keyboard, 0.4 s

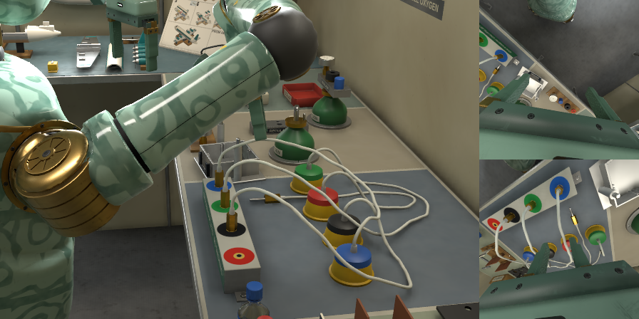R 45 424 1043, 20 97 -14, 6 13 99, 39. L -203 342 1206, 0 100 0, -67 0 74, 110. Base. Camera 590, 1 42 91, 100 -2 0

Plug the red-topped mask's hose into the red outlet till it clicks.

R> d22 f15 w43 i2 q4 j15
